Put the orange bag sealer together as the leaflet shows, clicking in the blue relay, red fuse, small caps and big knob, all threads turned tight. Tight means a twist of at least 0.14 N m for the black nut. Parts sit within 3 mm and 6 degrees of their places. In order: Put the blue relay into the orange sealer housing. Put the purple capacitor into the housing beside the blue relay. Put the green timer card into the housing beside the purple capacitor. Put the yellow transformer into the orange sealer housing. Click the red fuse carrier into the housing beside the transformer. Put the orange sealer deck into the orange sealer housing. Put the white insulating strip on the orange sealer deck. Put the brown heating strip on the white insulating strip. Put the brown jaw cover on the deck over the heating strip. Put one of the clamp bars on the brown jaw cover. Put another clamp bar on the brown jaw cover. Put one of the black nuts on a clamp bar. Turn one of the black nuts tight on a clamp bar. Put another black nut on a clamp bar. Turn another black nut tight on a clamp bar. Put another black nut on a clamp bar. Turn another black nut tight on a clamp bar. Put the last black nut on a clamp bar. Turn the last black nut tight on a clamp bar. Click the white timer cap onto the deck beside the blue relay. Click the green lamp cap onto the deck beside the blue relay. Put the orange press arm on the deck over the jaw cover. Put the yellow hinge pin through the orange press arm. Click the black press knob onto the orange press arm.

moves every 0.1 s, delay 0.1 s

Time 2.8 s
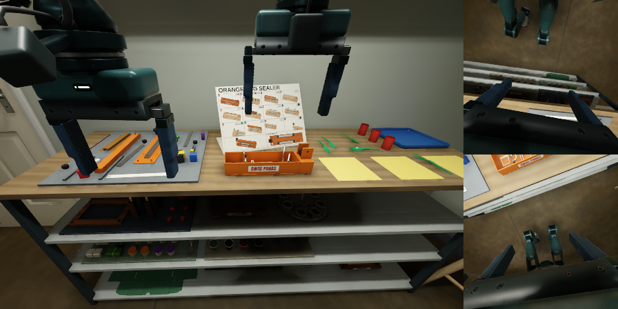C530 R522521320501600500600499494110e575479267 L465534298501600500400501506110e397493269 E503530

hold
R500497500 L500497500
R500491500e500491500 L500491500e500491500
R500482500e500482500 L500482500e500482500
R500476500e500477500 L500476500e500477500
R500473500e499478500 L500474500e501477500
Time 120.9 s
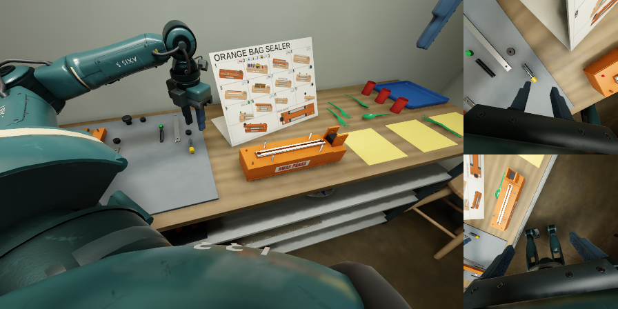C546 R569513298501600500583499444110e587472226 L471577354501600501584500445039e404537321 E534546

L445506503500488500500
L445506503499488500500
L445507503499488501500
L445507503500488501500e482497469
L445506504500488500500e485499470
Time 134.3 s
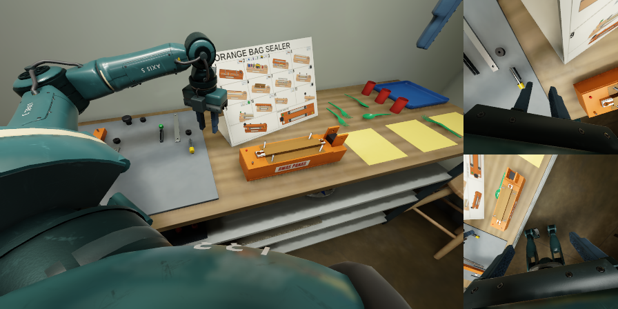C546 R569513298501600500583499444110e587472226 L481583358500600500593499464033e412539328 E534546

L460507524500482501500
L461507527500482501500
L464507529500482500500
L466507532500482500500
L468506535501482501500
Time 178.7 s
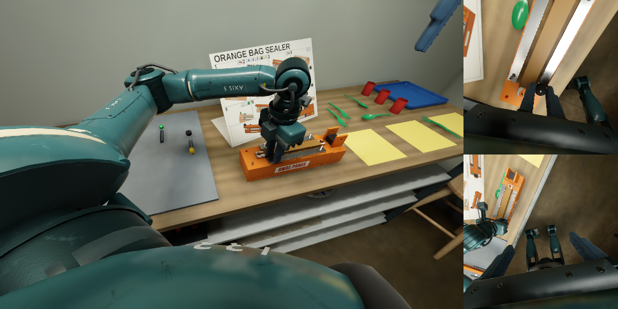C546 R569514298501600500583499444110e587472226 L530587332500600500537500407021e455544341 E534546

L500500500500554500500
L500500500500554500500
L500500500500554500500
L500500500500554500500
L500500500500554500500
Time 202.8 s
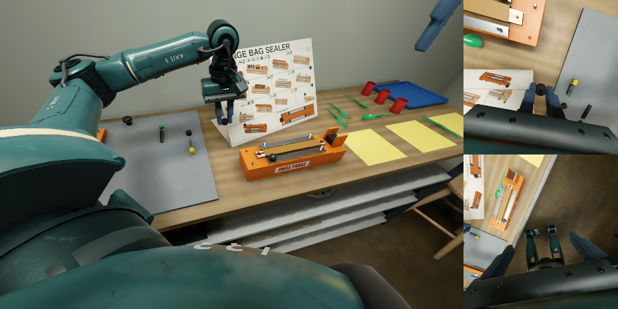C546 R568514298501600500583499444110e587472226 L498577358500600500403500475020e428538336 E534546

L550501478500512500500
L544504480500511499500
L537508483500510499500
L525511489500507500500
L514512494500505500500
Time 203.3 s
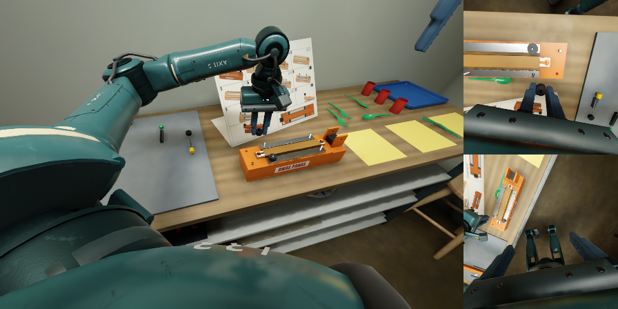C546 R568514298501600500583499444110e587472226 L522579347500600500400500496020e449539341 E534546

L505508498
hold
hold
hold
L500502500
L499503500
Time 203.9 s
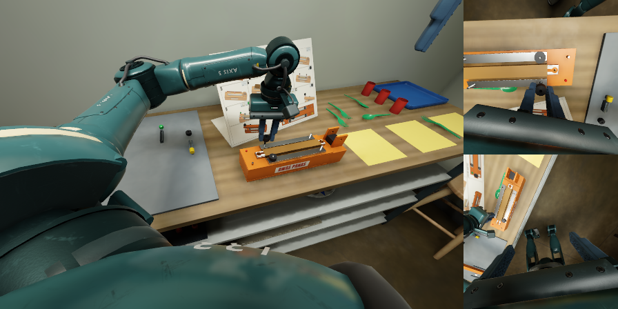C546 R568514298501600500583499444110e587472226 L526582346500600500400500500020e452541341 E534546

L499505500
L500505500
L500506500
L500506500
L500506500
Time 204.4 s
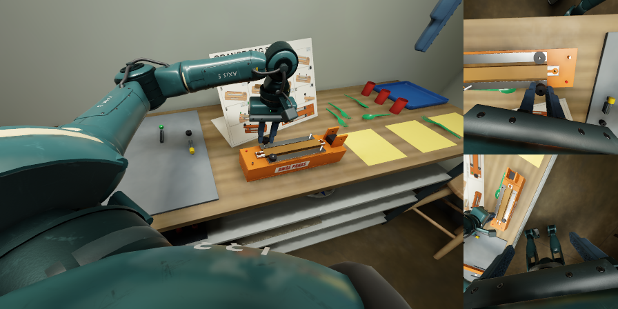C546 R569514298501600500583499444110e587472226 L526584346500600500400500500020e451542341 E534546

L500506500
L500506500
L500506500
L500506500
L500500500
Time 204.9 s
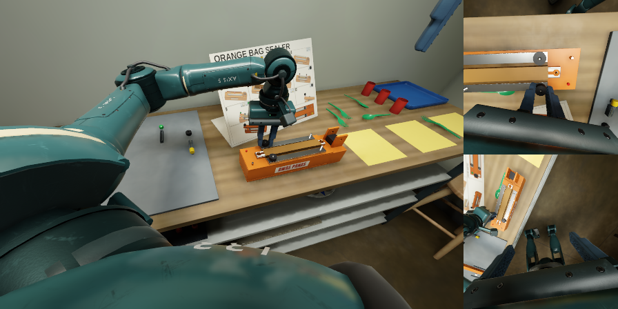C546 R569514298501600500583499444110e587472226 L526587346500600500400500500020e451543341 E534546

hold
hold
hold
hold
hold
L500500500500511500505
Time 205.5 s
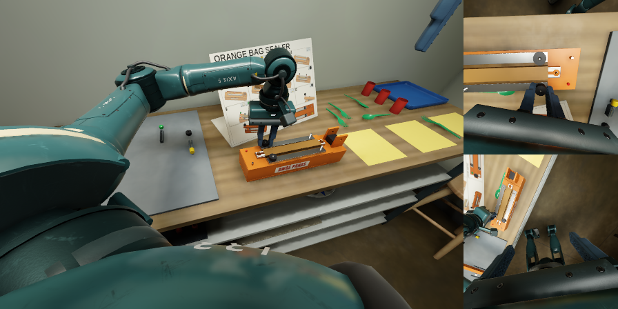C546 R569514298501600500583499444110e587472226 L526587346500600500400500500020e451543341 E534546

L500500500500524500500
L500500500500538500500
L500500500500548500500
L500500500500553500500
L500500500500552500500
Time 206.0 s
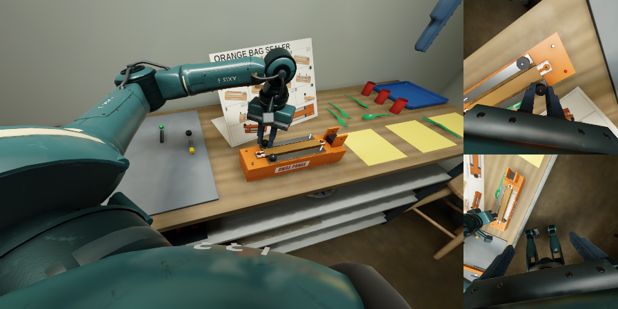C546 R568514298501600500583499444110e587472226 L526587346500600500418500557021e451543341 E534546

L500500500500543500500
L500500500500532500500
L500500500500518500500
hold
hold
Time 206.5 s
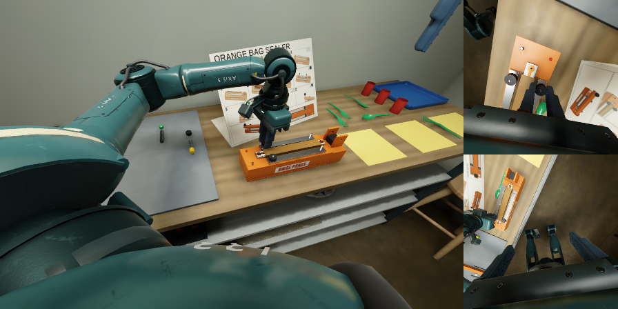C546 R568514298501600500583499444110e587472226 L526587346501600500463500593021e451543341 E534546

hold
L500500500500489500510
L500500500500476500508
L500500500500462500500
L500500500500453500500
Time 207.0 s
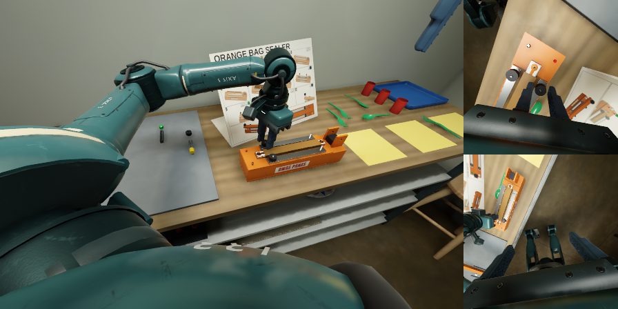C546 R568514298501600500583499444110e587472226 L526587346501600500443500582029e451543341 E534546

L500500500500448500500
L500500500500446500500
L500500500500445500500
L500500500500446500500
L500500500500446500500e499499500
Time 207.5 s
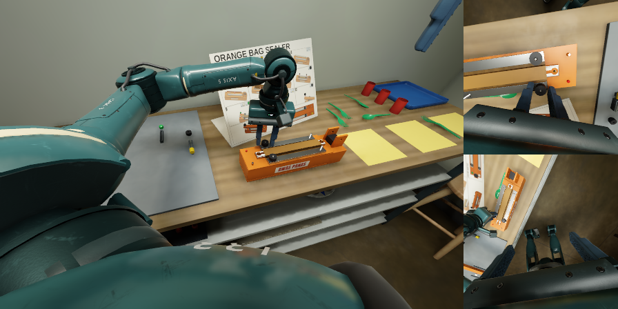C546 R569514298501600500583499444110e587472226 L526587346500600500400500500029e451544341 E534546

L500500500500446500500
L500500500500446500500
L500500500500446500500
L500500500500446499500
L500500500500446499500
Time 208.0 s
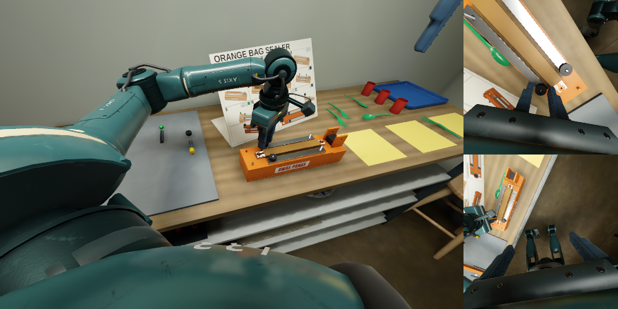C546 R568514298501600500583499444110e587472226 L526587346500600500445500417029e451544341 E534546

L500500500500446500500
L500500500500446500500
L500500500500446500500
L500500500500446500500
L500500500500446500500e500500500
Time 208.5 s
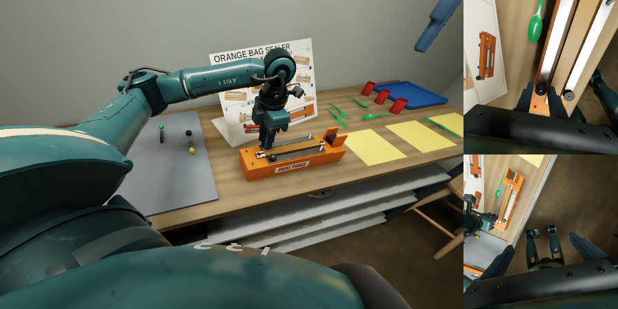C546 R569514298501600500583499444110e587472226 L526587346500600500538500408029e451546341 E534546

L500500500500446500500
L500500500500446500500
L500500500500446500500
L500500500500446500500
L500500500500446500500
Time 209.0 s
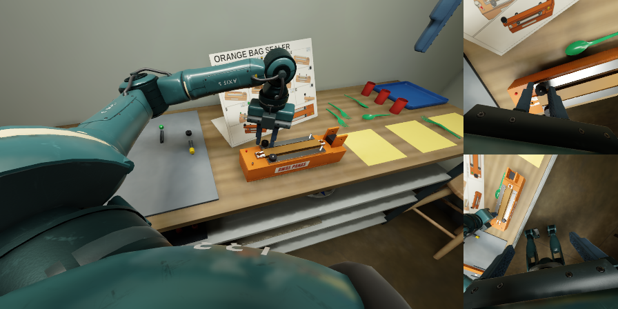C546 R569514298501600500583499444110e587472226 L526587346500600500598500481029e452547341 E534546

L500500500500447500500
L500500500500446500500
L500500500500446500500
L500500500500448500500e500500500
L500500500500457500500
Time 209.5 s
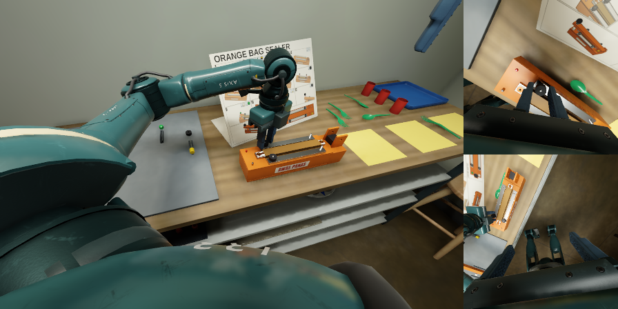C546 R569514298501600500583499444110e587472226 L526587346500600500571500571029e452548341 E534546

L500500500500470500487
L500500500500494500500
L500500500500517500500
L500500500500536500500
L500500500500548500500
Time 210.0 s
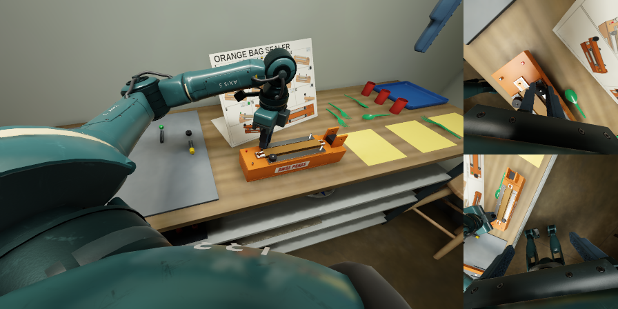C546 R568514298501600500583499444110e587472226 L526587346500600500558500581021e452548341 E534546

L500500500500553500495
L500500500500554500500
L500500500500554500500
L500500500500554500500
L500500500500554500500
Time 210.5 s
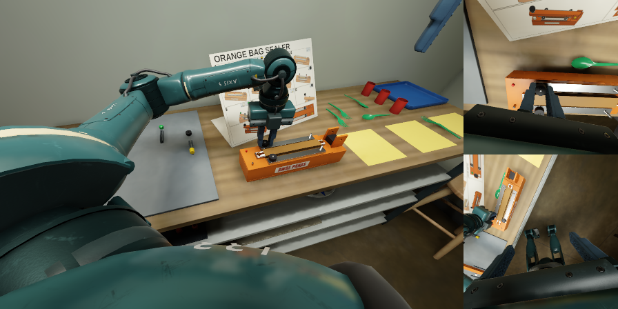C546 R568514298501600500583499444110e587472226 L526587346500600500600500499020e452547341 E534546

L500500500500554500500
L500500500500554500500
L500500500500554500500
L500500500500554500500
L500500500501554500500
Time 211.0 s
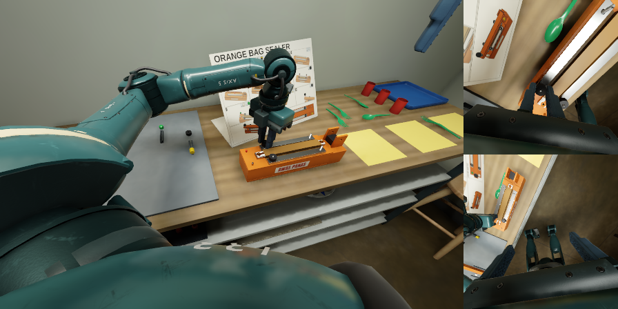C546 R569514298501600500583499444110e587472226 L526587346501600500555499416020e451546341 E534546

L500500500501554500500
L500500500500554501500
L500500500500554501500
L500500500500555500500
L500500500500554500500
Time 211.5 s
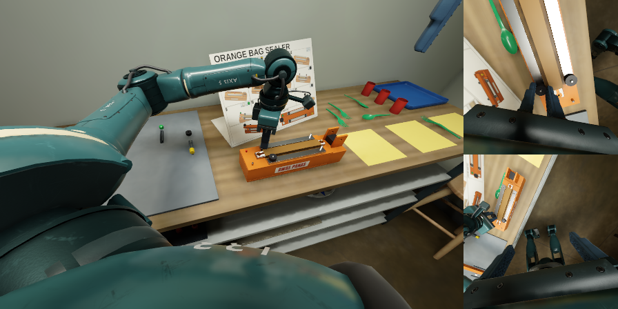C546 R569514298501600500583499444110e587472226 L526587346500600500461500408020e452545341 E534546

L500500500500554500500
L500500500500554500500
L500500500500554500500
L500500500500554500500
L500499500500554500500
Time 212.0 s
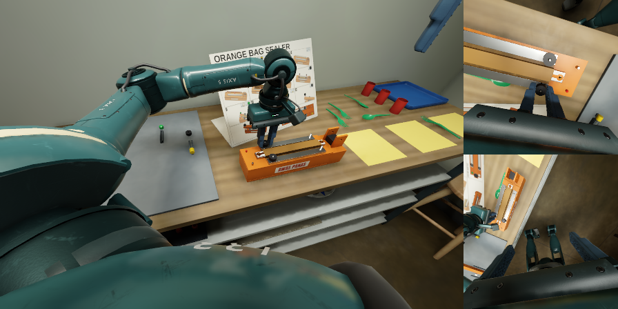C546 R568514298501600500583499444110e587472226 L526587346500600500404500472020e451544341 E534546

L500499500500554500500
L500499500500554500500
L500499500500554501500
L500499500500552501500
L500499500500544500500
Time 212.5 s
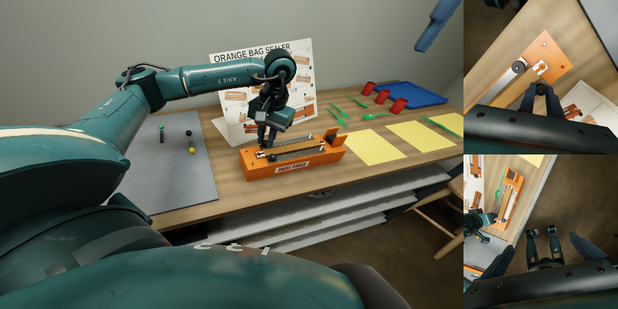C546 R569514298501600500583499444110e587472226 L526587346500600500430500571020e451544341 E534546

L500499500500532500500e498496500
L500499500500517500500
hold
hold
hold
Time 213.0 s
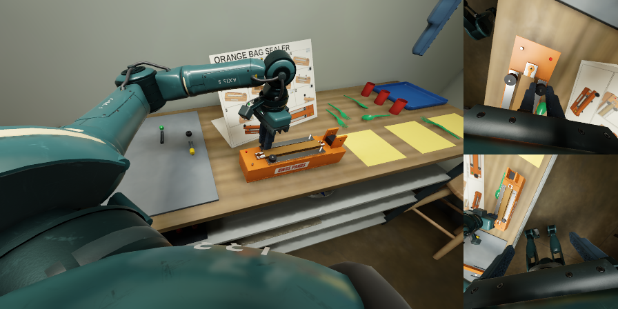C546 R568515298501600500583499444110e587473226 L526588346500600500462500593020e451543341 E534546

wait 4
L500498500500489500510
L500498500500477500508
L500499499500463500500
L500501499500452500500
L500501500500447500500
